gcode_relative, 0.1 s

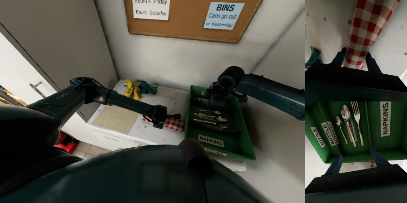R 517 -141 157, 21 -1 -98, -98 -2 -21, 83. L 437 78 36, 45 0 -89, -89 -3 -45, 58. Base. Camera 103 24 581, 62 20 -75, 31 -95 0

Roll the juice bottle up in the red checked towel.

T2 G91 G1 X0.0 Y0.0 Z0.0 A0.0 B0.0 C0.0 S48.2
